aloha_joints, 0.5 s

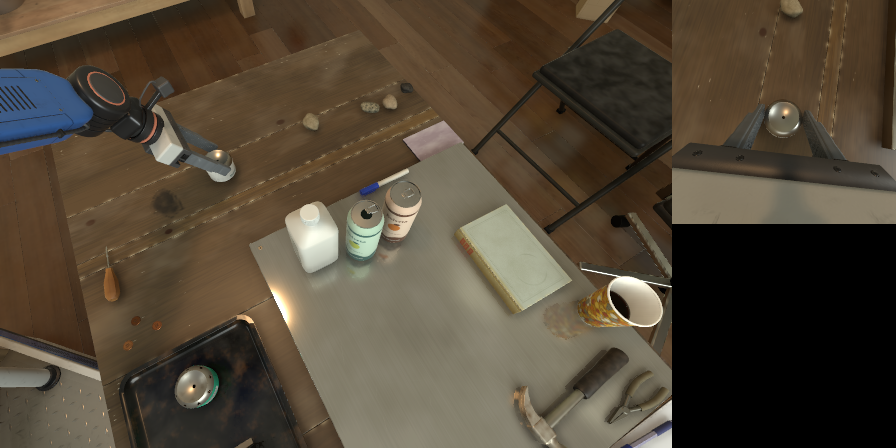R joints -95 33 95 143 -37 74, 298 793 30, 33 36 -87, 74 -67 1, 68. Camera 702 411 652, -12 42 -90, 96 28 0
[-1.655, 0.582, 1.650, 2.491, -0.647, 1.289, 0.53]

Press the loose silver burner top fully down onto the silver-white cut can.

[-1.682, 0.574, 1.715, 2.257, -0.601, 1.527, 0.48]
